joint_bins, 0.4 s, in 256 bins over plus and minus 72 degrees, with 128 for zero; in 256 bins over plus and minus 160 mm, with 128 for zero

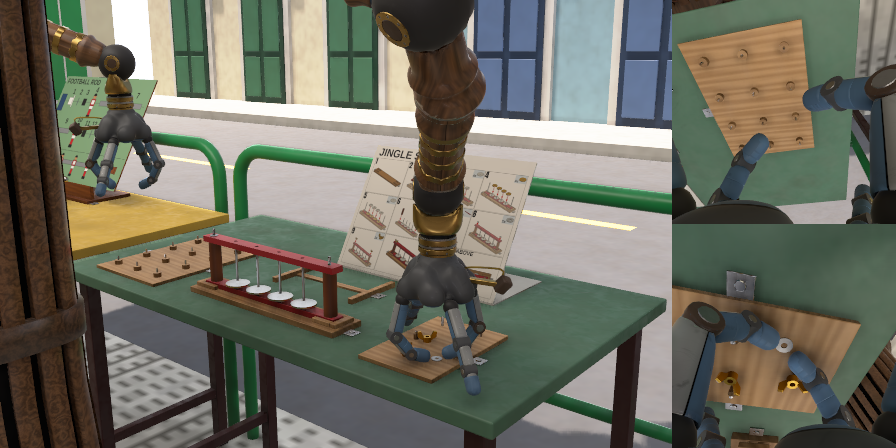R joints 86 66 -137 98 51 -53 -109, 410 -470 1, 0 0 -100, -83 55 0, 20, tips 0 -20 163, 146 0 158, 0 20 163, -144 0 159. L joints 85 78 -128 123 57 -67 -7, 423 412 182, 0 0 -100, -57 82 0, 55, tips 0 38 168, 146 0 157, 0 -37 168, -146 0 157. Torso joints 616. Base. Camera -557 -1135 520, 72 65 -24, 67 -74 -2

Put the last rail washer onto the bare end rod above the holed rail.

128 128 128 128 128 128 128 7 128 133 128 128 128 128 128 123 128 128 128 128 128 128 128 128 128 128 128 73 128 128 128 128 128 128 128 128 128 128 128 128 128 128 128 128
